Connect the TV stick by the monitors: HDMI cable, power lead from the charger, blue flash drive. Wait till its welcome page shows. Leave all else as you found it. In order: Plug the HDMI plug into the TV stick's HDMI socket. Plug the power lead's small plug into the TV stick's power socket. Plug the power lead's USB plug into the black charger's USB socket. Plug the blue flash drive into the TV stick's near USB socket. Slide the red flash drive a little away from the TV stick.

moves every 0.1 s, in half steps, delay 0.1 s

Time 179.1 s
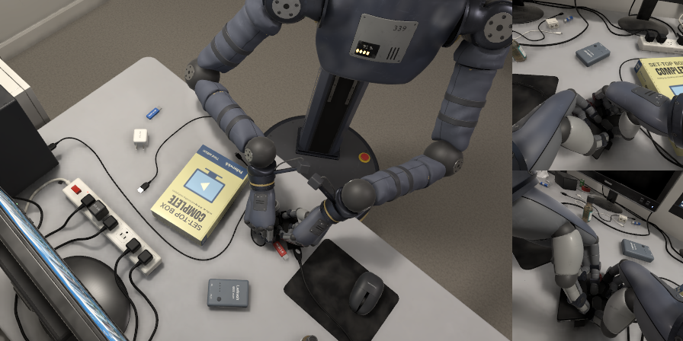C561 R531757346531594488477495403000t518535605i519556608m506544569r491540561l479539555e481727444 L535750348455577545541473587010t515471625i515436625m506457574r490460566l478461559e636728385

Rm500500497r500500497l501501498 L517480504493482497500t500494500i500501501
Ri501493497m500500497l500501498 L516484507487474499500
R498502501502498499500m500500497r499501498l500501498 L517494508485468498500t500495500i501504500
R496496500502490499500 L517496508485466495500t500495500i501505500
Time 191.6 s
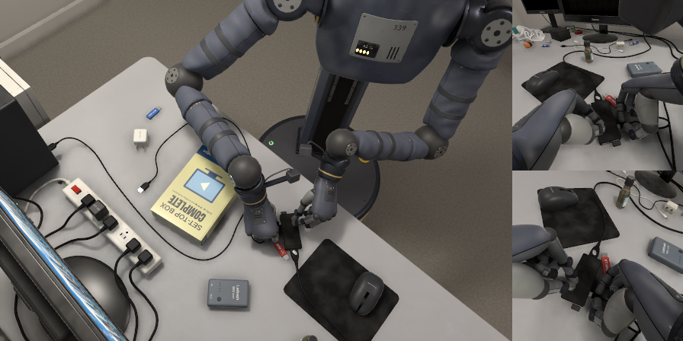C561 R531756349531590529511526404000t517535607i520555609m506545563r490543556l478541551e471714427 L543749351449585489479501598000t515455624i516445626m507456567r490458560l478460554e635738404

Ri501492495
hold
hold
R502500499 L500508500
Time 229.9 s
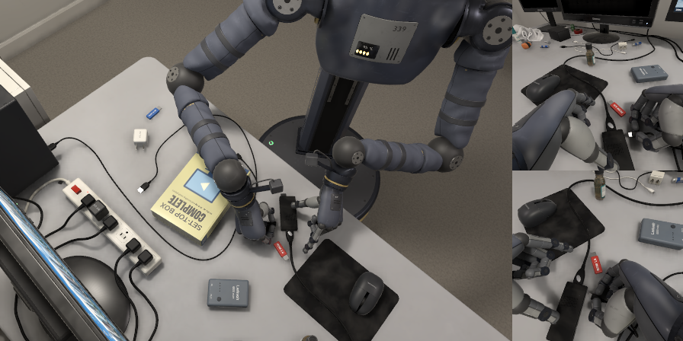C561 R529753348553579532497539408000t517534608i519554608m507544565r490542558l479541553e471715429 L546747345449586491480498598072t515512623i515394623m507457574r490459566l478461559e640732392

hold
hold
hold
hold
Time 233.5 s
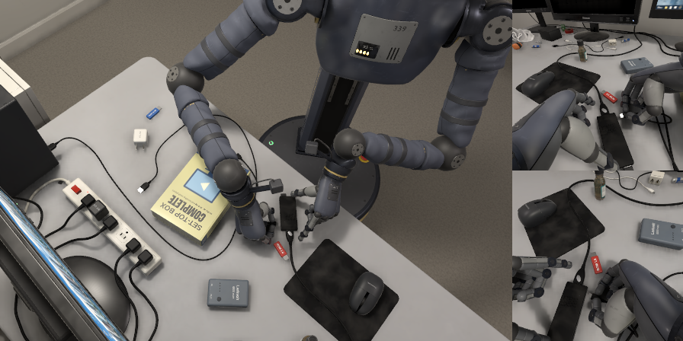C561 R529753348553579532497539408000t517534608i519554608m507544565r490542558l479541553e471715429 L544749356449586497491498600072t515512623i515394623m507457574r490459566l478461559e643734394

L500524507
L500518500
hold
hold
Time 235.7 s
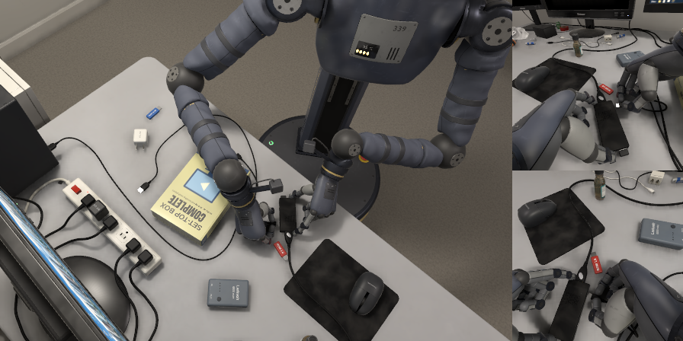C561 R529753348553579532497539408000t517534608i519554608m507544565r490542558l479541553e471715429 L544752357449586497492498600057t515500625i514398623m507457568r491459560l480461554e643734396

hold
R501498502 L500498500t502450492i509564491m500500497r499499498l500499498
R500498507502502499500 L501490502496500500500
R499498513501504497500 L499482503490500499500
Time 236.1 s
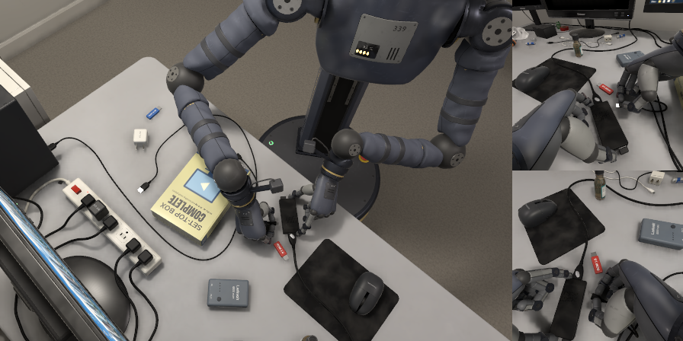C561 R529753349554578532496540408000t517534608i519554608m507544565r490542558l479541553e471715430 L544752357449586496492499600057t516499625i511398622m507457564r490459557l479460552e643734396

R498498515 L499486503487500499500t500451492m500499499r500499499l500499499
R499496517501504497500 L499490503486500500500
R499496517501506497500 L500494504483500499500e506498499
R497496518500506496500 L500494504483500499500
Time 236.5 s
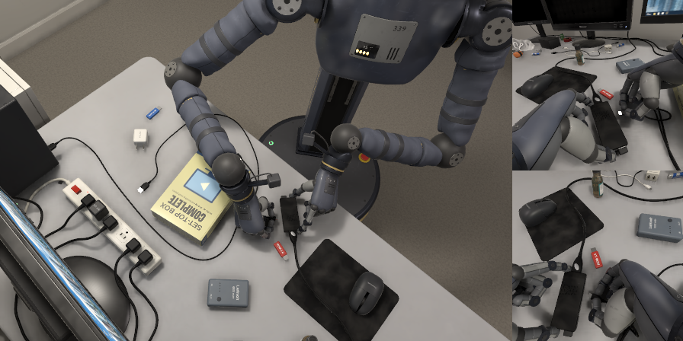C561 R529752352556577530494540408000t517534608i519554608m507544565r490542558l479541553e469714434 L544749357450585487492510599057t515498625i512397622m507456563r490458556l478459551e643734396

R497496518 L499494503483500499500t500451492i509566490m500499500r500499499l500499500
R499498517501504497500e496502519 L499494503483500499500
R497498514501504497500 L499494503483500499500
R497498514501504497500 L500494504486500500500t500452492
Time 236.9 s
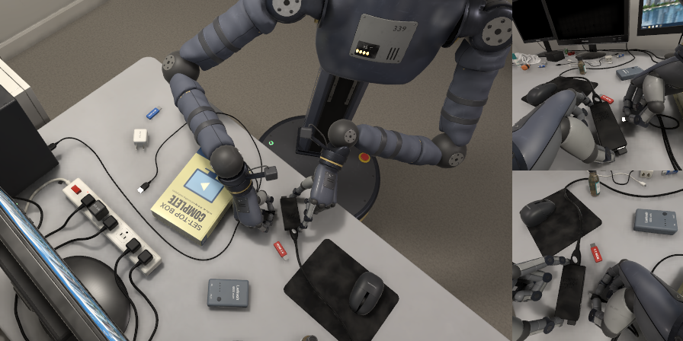C561 R528752356559576528492540409000t517534608i519554608m507544565r490542558l479541553e468714438 L543748357450583476492523597057t514498625i511397622m507455563r490457556l478458551e644735396

R500498514 L500496504487500499500
R501498513499502498500 L501496502490500499500
R502498511499502498500 L500498500491500501500
R504500507 L498498501493500500500
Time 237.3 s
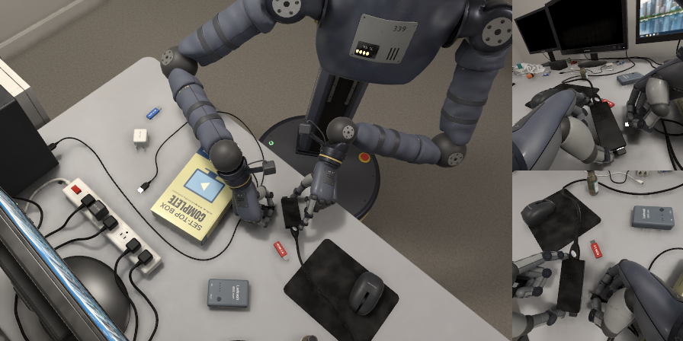C561 R528751359561575526491540409000t517534608i519554608m507544565r490542558l479541553e466713441 L544747357451581469492531595057t512498625i511397622m507455563r490457556l478458551e644735397

R506500506
R506502506 L500498500t501453493i509568490
hold
hold
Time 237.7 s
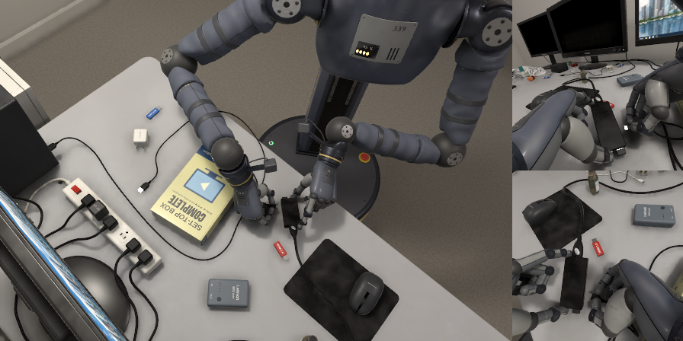C561 R529752360561575526491540409000t517534608i519554608m507544565r490542558l479541553e466713442 L543747357451581468492532594057t510498625i519397623m507455563r490457556l478458551e644735397

Lt507454493i497567489
Lt512454494
Lt515454494
R501498502
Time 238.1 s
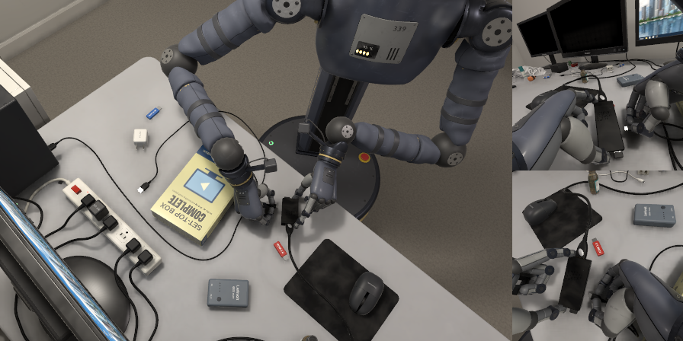C561 R529752360561575526491540409000t517534608i519554608m507544565r490542558l479541553e466713442 L543747357451581468492532594057t509498625i522397623m507455563r490457556l478458551e644735397

Lt511453493
hold
Lt508453493i500568489
hold
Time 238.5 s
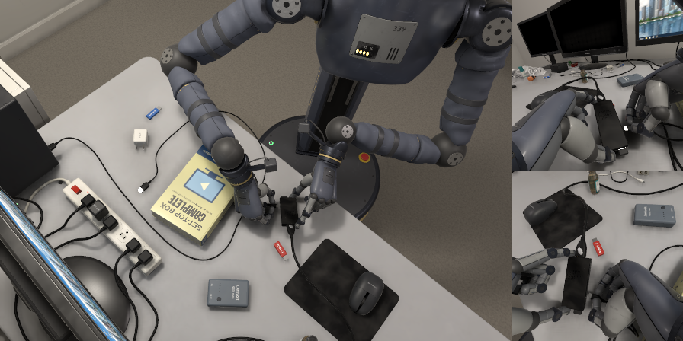C561 R529751360561575526491540409000t517534608i519554608m507544565r490542558l479541553e466713442 L543747357451581468492532594057t516498625i517397623m507455563r490457556l478458551e644735397

hold
hold
hold
R502500496 Lt498453493
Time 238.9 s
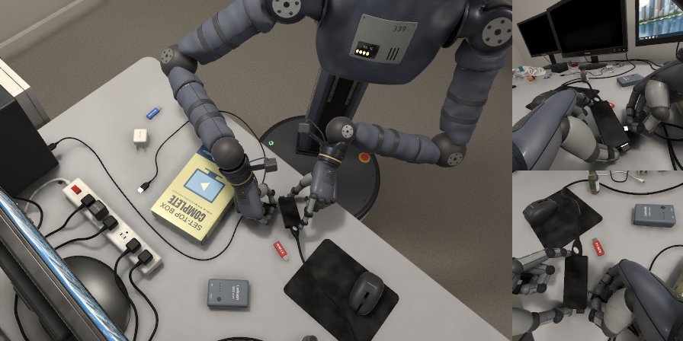C561 R529751360561575526491540409000t517534608i519554608m507544565r490542558l479541553e466713442 L543747357451581468492532594057t521499625i511398622m507455563r490457556l478458551e644735397

R503500493
R504500495 Lt497453493
hold
R503498501 Lt497453493
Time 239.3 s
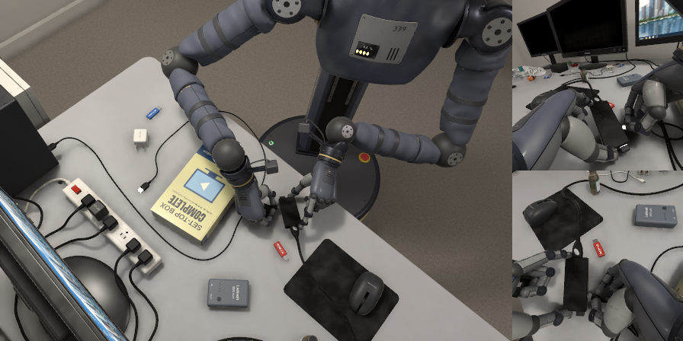C561 R530752359561575527491540409000t517534608i519554608m507544565r490542558l479541553e467714441 L543747357451581468492532594057t519498625i511398622m507455563r490457556l478458551e644735397

hold
R501498502 Lt497453493i510569489
hold
R500498500
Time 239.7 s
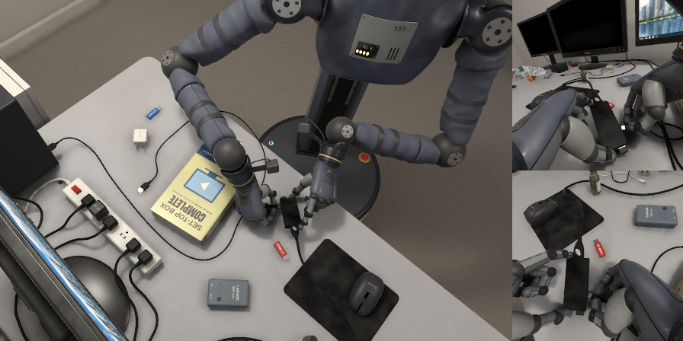C561 R530751359561575526491540409000t517534608i519554608m507544565r490542558l479541553e467714441 L543747357451581468492532594057t515498625i512397622m507455563r490457556l478458551e644735397

R500496500
hold
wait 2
R501502502
hold
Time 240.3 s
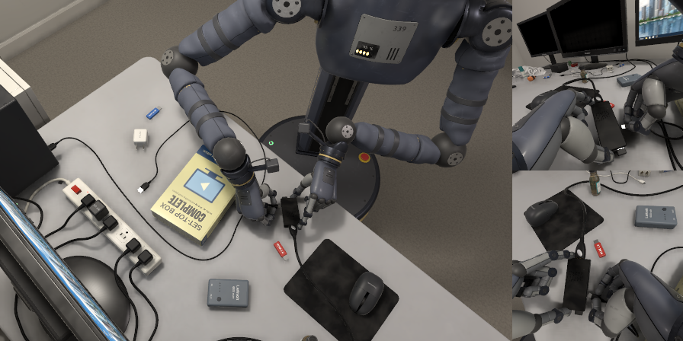C561 R530751359561575526491540409000t517534608i519554608m507544565r490542558l479541553e467713441 L543747357451581468492532594057t512498625i514397622m507455563r490457556l478458551e644735397

hold
hold
Lt502461496i505562494
Lt502467498i505557497
Lt502470499i505554498
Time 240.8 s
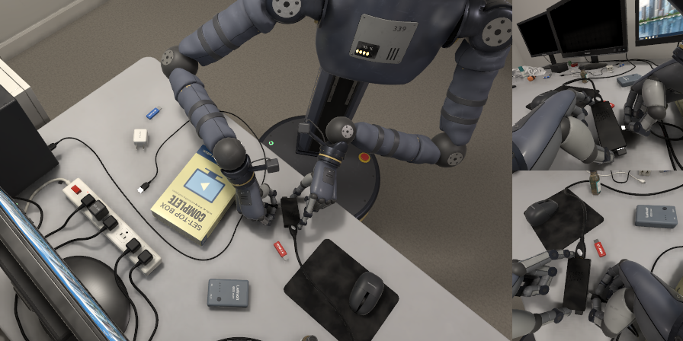C561 R530751359561575526491540409000t517534608i519554608m507544565r490542558l479541553e467713441 L543747357451581468492532594058t512499625i515398623m507455563r490457556l478458551e644735397

Lt502472499i504550499
Lt502471500i501546498
Lt503469501i500540498
Lt504468502i499535499
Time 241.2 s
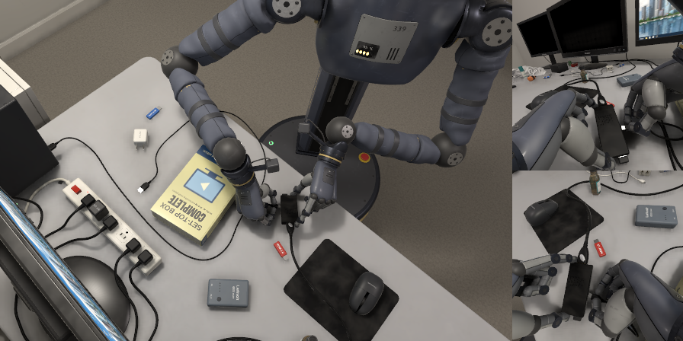C561 R530751359561575526491540409000t517534608i519554608m507544565r490542558l479541553e467713441 L543747357451581468492532594062t511508623i518407626m507455563r490457556l478458551e644735397

R500500500 Lt505468502i500532499
Lt505468502
hold
Lt503469502i501531499
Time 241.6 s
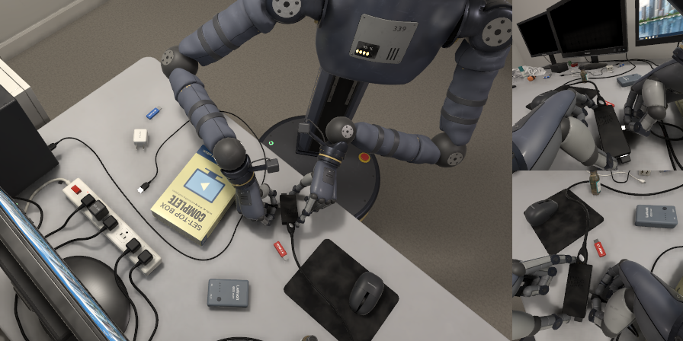C561 R530751359561575526491540409000t517534608i519554608m507544565r490542558l479541553e467713441 L543747357451581468492532594063t515508623i516406626m507455563r490457556l478458551e644735397

Lt502469502
hold
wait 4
R497502502501504497500
R496504505500506496500
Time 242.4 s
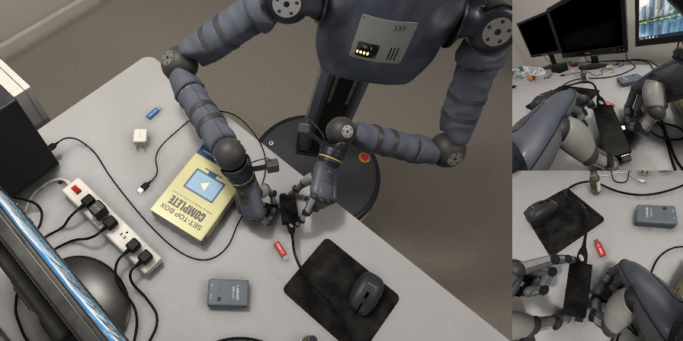C561 R530751359561575526491540409000t517534608i519554608m507544565r490542558l479541553e467713442 L543747357451581468492532594063t516508623i515407626m507455563r490457556l478458551e644735397

R497506511501510494500
R498508515502512496500
R500506514501510497500
R502504511
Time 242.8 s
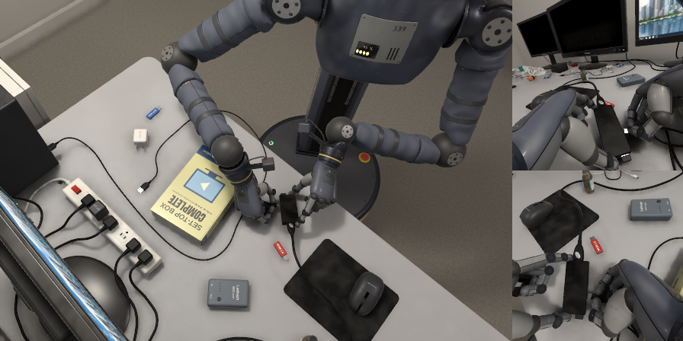C561 R530752361565573523486541410000t517534608i519554608m507544565r490542558l479541553e466713445 L543747357451581468492532594063t516508623i515407626m507455563r490457556l478458551e644735397

R503502505500502500500
R506502501
hold
R503498501
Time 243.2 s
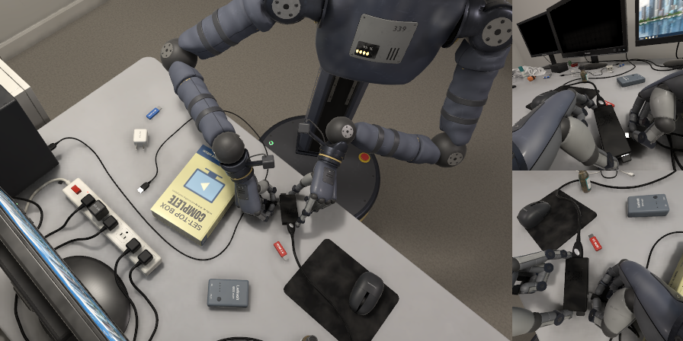C561 R531753362566572521484541410000t517534608i519554608m507544565r490542558l479541553e466713447 L543747357451581468492532594063t516508623i515407626m507455563r490457556l478458551e644735397

hold
R500498500
R498498501
Lt500468502i501530499
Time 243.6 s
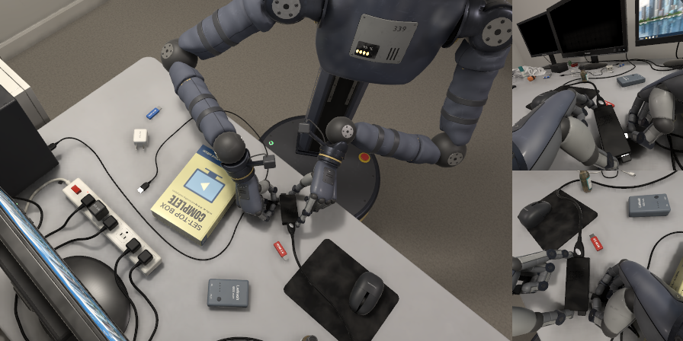C561 R531753363566572521484541410000t517534608i519554608m507544565r490542558l479541553e466713447 L543747357451581468492532594063t516508623i515407626m507455563r490457556l478458551e644735397

R501498502
hold
hold
hold
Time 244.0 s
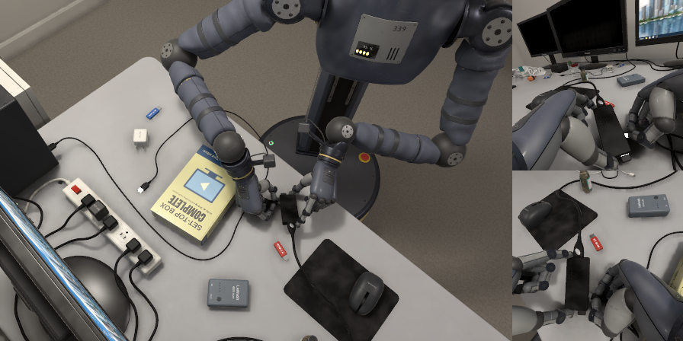C561 R531752363566572521484541410000t517534608i519554608m507544565r490542558l479541553e466713447 L543747357451581468492532594063t515508623i514406626m507455563r490457556l478458551e644735397

R502502499
hold
hold
hold
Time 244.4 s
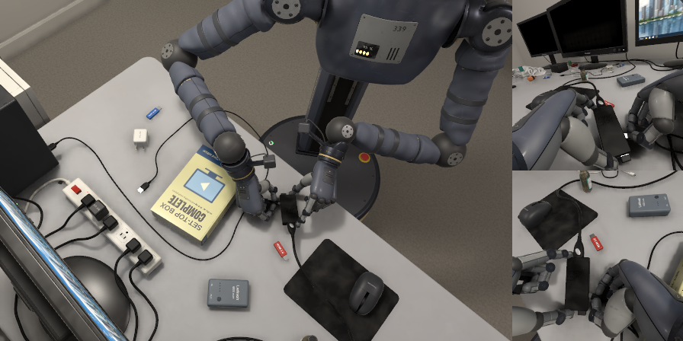C561 R531753363566572521484541410000t517534608i519554608m507544565r490542558l479541553e466713447 L543747357451581468492532594063t515508623i514406626m507455563r490457556l478458551e644735397

R501500502500498500500
R501500502500494500500
R500500500499490503500
R502498499499484506500
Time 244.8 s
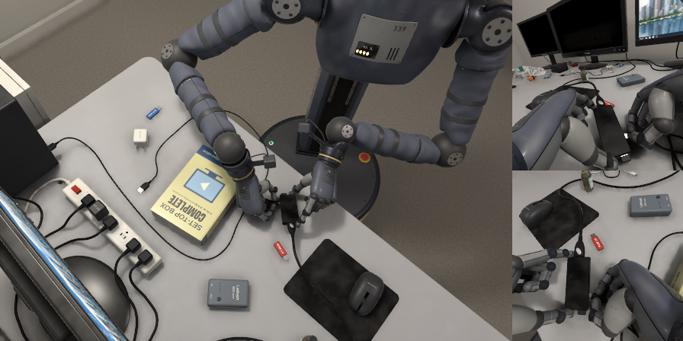C561 R531753363565572523486541410000t517534608i519554608m507544565r490542558l479541553e466713446 L543747357451581468492532594063t515508623i514406626m507455563r490457556l478458551e644735397

R503498498497480507500
R503500498494480506500
R503498498493480507500
R503498498495478508500
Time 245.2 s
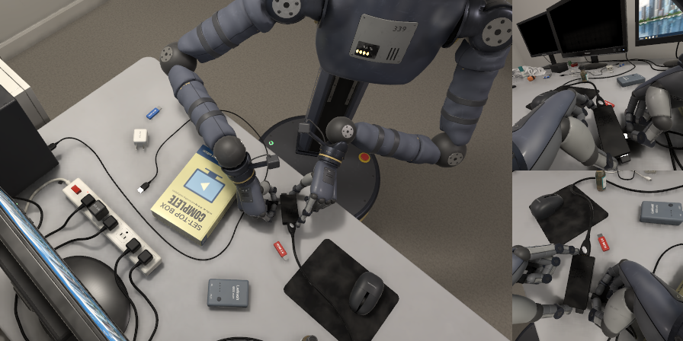C561 R531753362558576529498537407000t517534608i519554608m507544565r490542558l479541553e466712442 L543747357451581468492532594063t514508623i514406626m507455563r490457556l478458551e644735397

R504498495503480508500
R504498495509484506500
R503498498514492503500
R502500499512500500500i501495498r500500501
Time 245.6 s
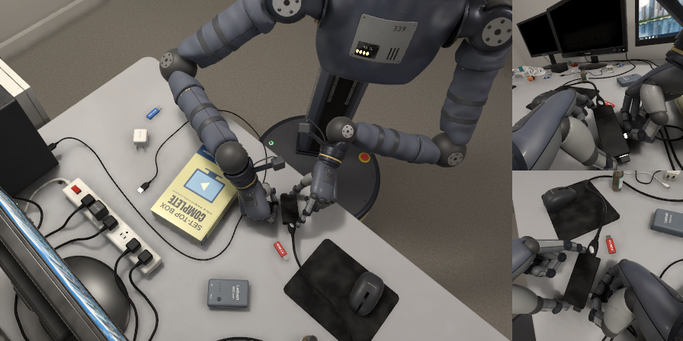C561 R531753362549578539508540409000t517534608i519554608m507544565r490542558l479541553e467712436 L544747357451581468492532594063t513508623i514406626m507455563r490457556l478458551e644735397

R503500501503506498500t501507496r499500500
R501500502495510496500t501508496i501494498m500501499r500500499l500501499 Lt503467502i502529499
R501500502492506498500t502509495i501493497m500501498
R504498502493500500500r500501498
